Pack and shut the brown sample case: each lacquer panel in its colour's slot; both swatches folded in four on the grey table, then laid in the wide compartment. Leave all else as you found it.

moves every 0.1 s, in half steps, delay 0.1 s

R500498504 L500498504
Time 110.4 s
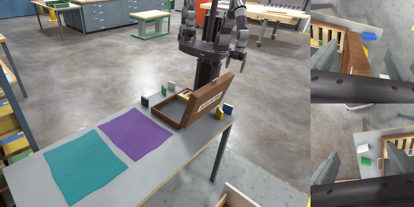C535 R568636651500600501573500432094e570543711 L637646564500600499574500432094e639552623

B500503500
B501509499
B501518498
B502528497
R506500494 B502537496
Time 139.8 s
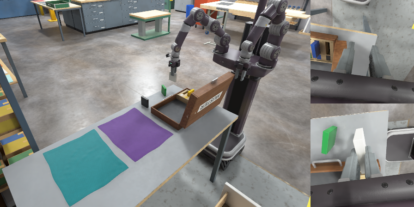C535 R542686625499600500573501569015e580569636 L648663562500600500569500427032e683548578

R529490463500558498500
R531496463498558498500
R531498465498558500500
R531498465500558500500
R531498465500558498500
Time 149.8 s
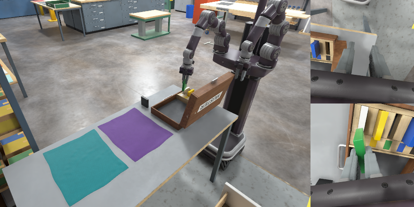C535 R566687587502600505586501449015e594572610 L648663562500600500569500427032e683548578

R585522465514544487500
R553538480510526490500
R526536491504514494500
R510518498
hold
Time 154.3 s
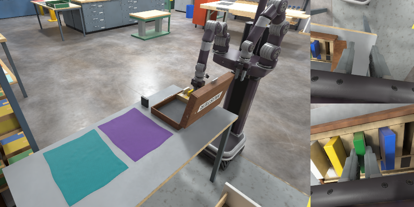C535 R583710582498600500569501427015e597585600 L648663561500600500569500427032e683548578

hold
hold
hold
R500484502
R500456504
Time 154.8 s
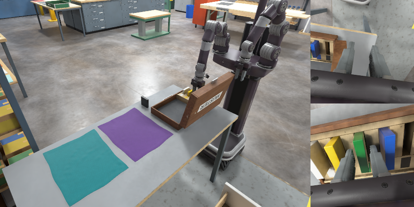C535 R583708582498600500569501427032e597584600 L648663561500600500569500427032e683548578

R489436528500496500528
R474430567500488500500
R461430595500482500500
R454434608502478498500
R452438612502478498500
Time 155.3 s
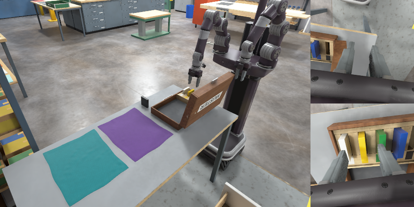C535 R575691599499600499577500436060e595568617 L648663561500600500569500427032e683548578

R452438612502478500500
R452436614504478500500
R452436614504478500500
R454436614504478500500
R454436614504478500500
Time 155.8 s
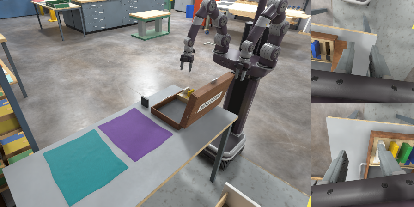C535 R562674629500600498588499453060e596556642 L648663562500600500569500427032e683548578

R454438612504480500500
R454438610504480500500
R460444599504482500500
R469456579504484500500
R480470551504490500500
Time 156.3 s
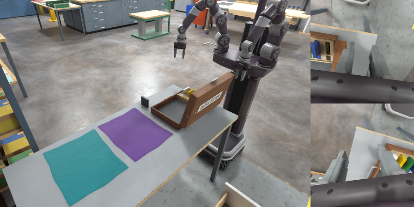C535 R551659655500600498595499470060e599551656 L648663562500600500569500428032e683548578

R491486524
hold
hold
hold
B500499500
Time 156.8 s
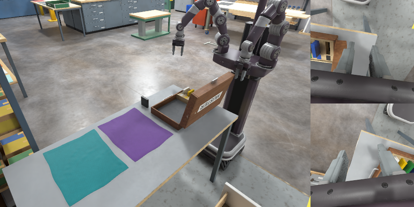C535 R550658658500600500596500471060e599551657 L648663562500600500569500427032e683548578

B500495500
B500489501
B500483501
B500477501
B500471501
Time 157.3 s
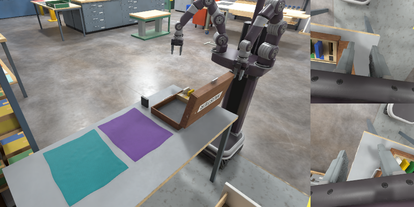C535 R544658664500600500596500471060e594551662 L643663567500600500569500428032e678548583

B501466502
B501461502
B500456503
B500452503
B501448503
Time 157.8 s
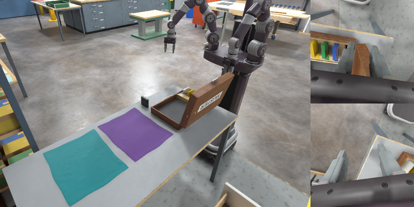C535 R529658677500600500596500472060e579551677 L629663582500600500570500428032e663548599

B501444503
B500440503
B500437503
B501434503
B501432504
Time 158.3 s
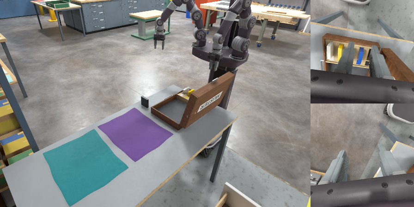C535 R503658702500600500596500474060e555551699 L604663608500600500571500429032e641548623

B501430504
B501429504
B501428504
B500428504
B500428503
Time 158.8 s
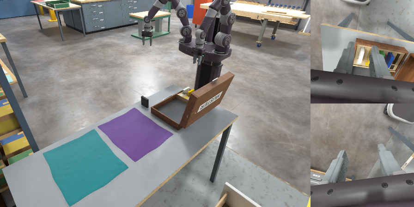C535 R477658724500600500597500475060e527551725 L580663632500600500572500430032e614548650

B501429503
B501431504
B501432504
B501434504
B501437503
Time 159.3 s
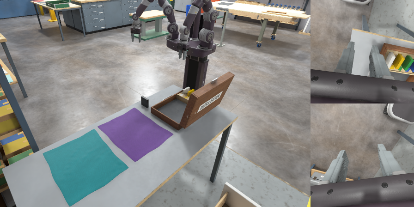C535 R450658748500600500597500476060e499551750 L553663657500600499573500431032e587548675

B500440503
B500443503
B501447503
B501451503
B500456502
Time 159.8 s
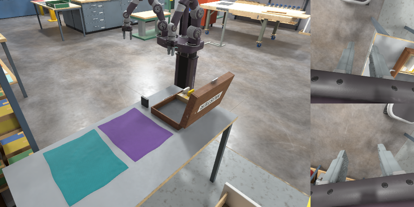C535 R427658767500600500597500477060e477551769 L532663677500600499573500432032e566548696

B500460502
B500465502
B500471502
B500477501
B501482501
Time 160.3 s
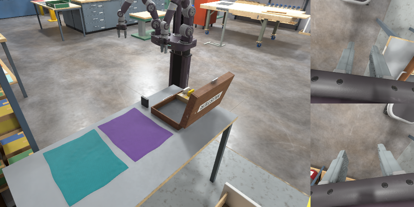C535 R414658779500600500598500478060e464551781 L519663689500600499574500432032e553548708

B500488500
B500494500
B501498502
B505497506
B510494511
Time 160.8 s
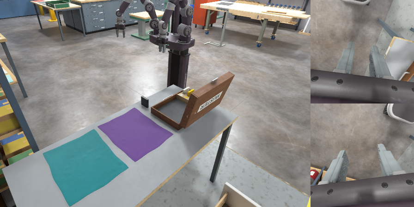C535 R411657779500600500598500479060e460551782 L517663690500600499575500433032e550548710

B516491518
B521488524
B525485529
B530482534
B535480539
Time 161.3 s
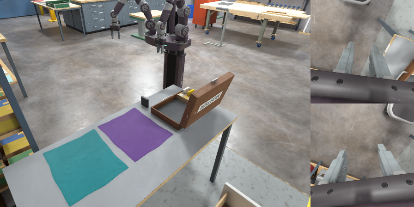C535 R397658762500600500599500488060e445551769 L510663684500600499580500440032e542548706

B539477545
B543475550
B547473554
B551472557
B554470560
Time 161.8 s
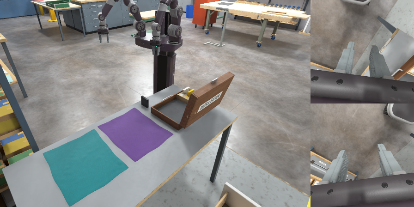C535 R373658725500600500600500507060e420551741 L500663670500600499590500457032e527548697

B557469564
B559468567
B561466569
B563465570
B564465571
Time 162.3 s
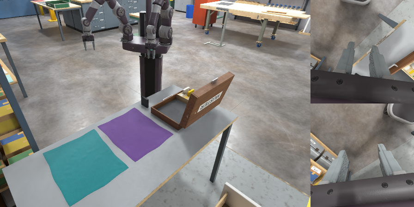C535 R355658668500600500595500532060e396551696 L491663647500600499598500481032e510548681

B565465572
B565465573
B565465573
B564466572
B563466570
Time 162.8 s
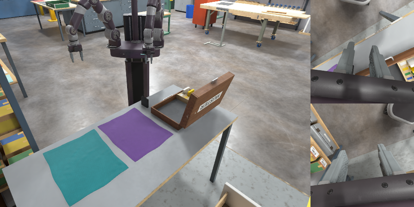C535 R351658604500600500582500557060e383551642 L488663621500600500600500508032e497548659

B561467569
B559468567
B557469564
B554470561
B551471557
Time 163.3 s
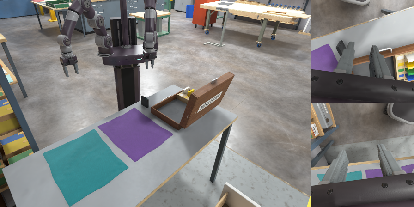C535 R363658548500600500566500575060e385551593 L492663598500600500594500533032e491548636

B547473553
B543475549
B539478545
B535480540
B530482535
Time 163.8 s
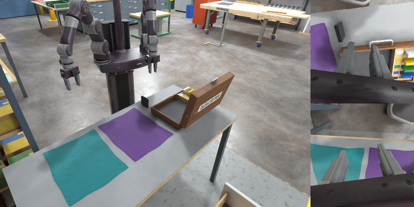C535 R380658509500600500551500586060e394551558 L498663582500600500587500549032e490548620

B526485529
B521488524
B515490518
B510493512
B505497506
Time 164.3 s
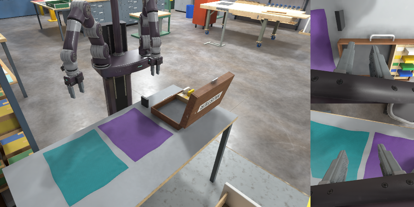C535 R391658493500600500544500590060e400551542 L502663575500600500583500556032e491548612

hold
hold
hold
hold
L498504498
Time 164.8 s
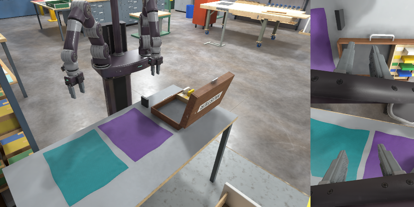C535 R391658493500600500544500590060e400551542 L502663575500600500582500557032e491548612

L486526494500496500500
L472552487500494500500
L457578476500490500500
L445596470498488500500
L441604468498486502500
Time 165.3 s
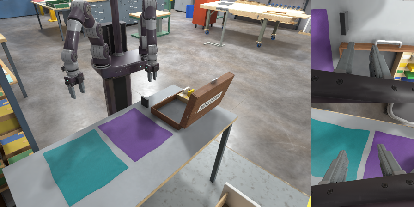C535 R391658493500600500544500590060e400551542 L493679570501600501578499562032e490557594

L443600470498486502500
L453584476498490502500
L465562483498492502500
L480534491
hold
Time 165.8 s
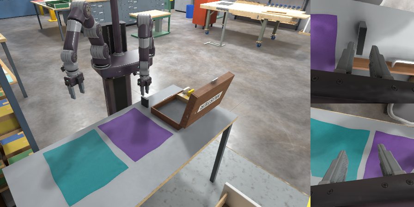C535 R391658493500600500544500590060e400551542 L482699564500600501573499569032e483574577

hold
hold
L500522502498498500500
L500544502
Re500498500 L500552502498498500500e499550484
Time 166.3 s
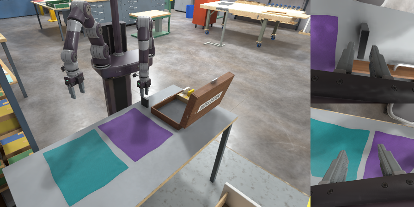C535 R391658493500600500544500590060e400551542 L482704564500600500572500569032e482578574

Re500498498 L502548502498496500468e500548500
L502528504e502530502
L502508504e500508502
L500506502498500500500
L500500502
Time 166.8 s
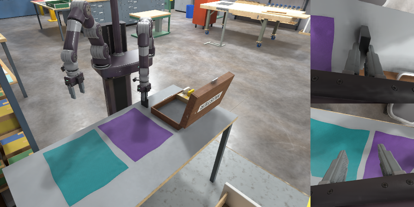C535 R391658493500600500544500590060e400551542 L482710564500600500571500571015e483584574

Re500498500 L500476502e500476498
Re500500498 L502444502e500444500
Re500502500 L504408502500502500500e505414524
L516390505500506500500e514406557
Re500500498 L554412504502522500500e540426555
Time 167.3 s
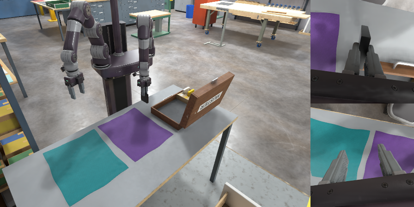C535 R391658493500600500544499590060e400551542 L483693563500600498572501569015e484568580

L596446501502538500500
L622474498502546500500
L630490497500550498500
L632498499500552498500
L632498503500554498500
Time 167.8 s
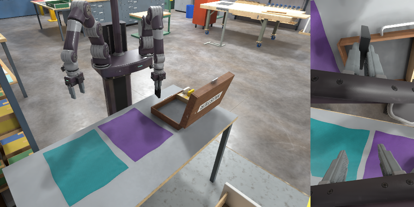C535 R391658493500600500544500590060e400551542 L514686562498600499594502533015e505564587

L632498501500554496500
L632498501500552496500
L632498501500552496500
L632498501500552498500
L632498501502552496500
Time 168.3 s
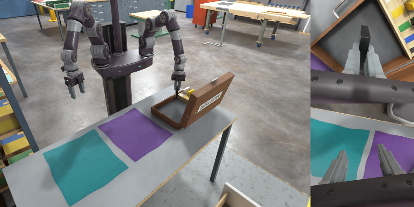C535 R391658493500600500544500590060e400551542 L549686562498600500599502485015e524570590

L634498501506552494500
L634496503510554492500
L634498503512554488500
L632504503514552487500
L622512502514546489500
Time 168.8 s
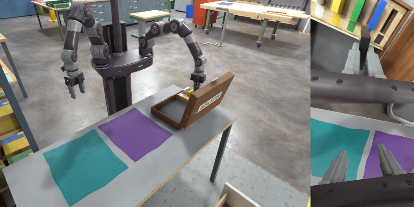C535 R391658493500600500544500590060e400551542 L584687561506599509580501440015e540585589

L586528503508532490500
L544540504504518494500
L516526503
hold
hold
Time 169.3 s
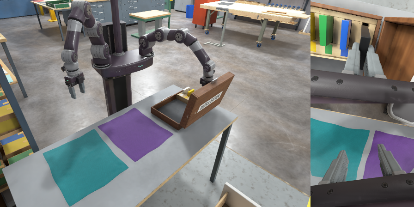C535 R391658493500600500544500590060e400551542 L597693561511599512570501428015e545596588

hold
hold
hold
L498498502
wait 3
L500502502
L504506504
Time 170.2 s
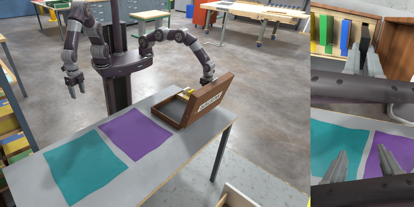C535 R391658493500600500544500590060e400551542 L597693561511599512570501428015e545596588

L506508504498502498500
L504506504
L502506504
L504506504
L502508504
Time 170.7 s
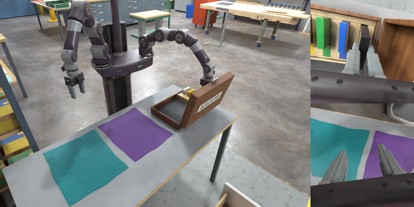C535 R391658493500600500544500590060e400551542 L598696562512599511569500428015e546598588

L500508502
L498508500
L496508500
L496506500498500502500
L498506500496500504500
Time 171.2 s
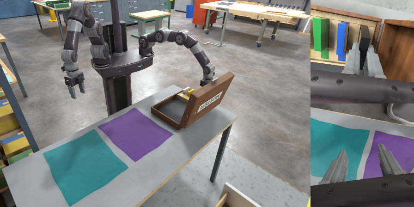C535 R391658493500600500544500590060e400551542 L598699562512599511569500428015e547600588

L500506502494500506500
L500506504494500506500
L500506504494500506500
L502506504494500506500
L502506504494500506500
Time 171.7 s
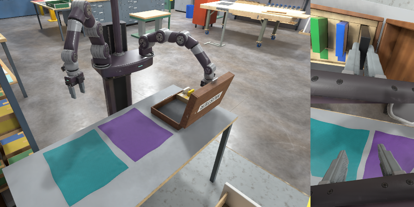C535 R391658493500600500544500590060e400551542 L598701562507600506569500428015e549602590

L502506504494500506500
L502506504494500506500
L502506504494500506500
L502506504494500504500
L500508506494500504500
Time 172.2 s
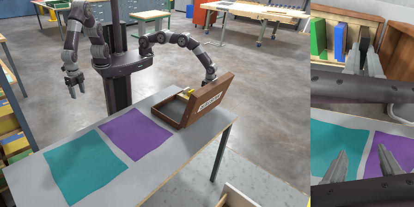C535 R391658493500600500544500590060e400551542 L599703563501600501569500428015e551605592

L500508506
L500508502
L500508502
L498508502
L498508502500500500500
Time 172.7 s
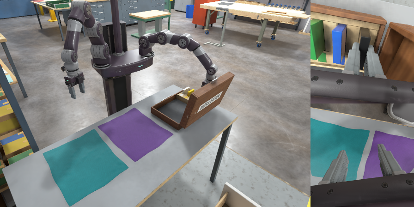C535 R391658493500600500544500590060e400551542 L600706564499600499569500428015e552607593

L498508502
L500508502
L498506502
L498504502
hold
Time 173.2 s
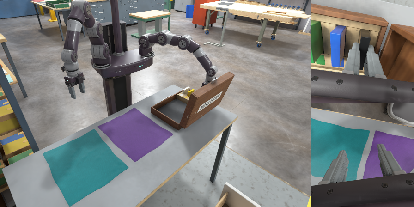C535 R391658493500600500544500590060e400551542 L600708564500600499569499428015e552609593

hold
L500498502500500500500
hold
hold
hold
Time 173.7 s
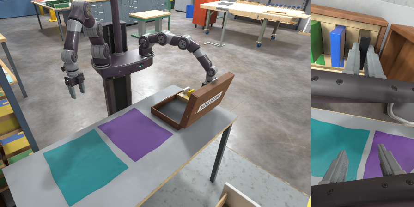C535 R391658493500600500544500590060e400551542 L600708564500600499569500428015e552609593

R524508505500492500490 L500498502500500500517
R554518508500482500500 L498496502
R580528511500472500500 L494474500
R600536512500466500500 L484450495500502500518
R608540514500462498500 L445448482500506500500
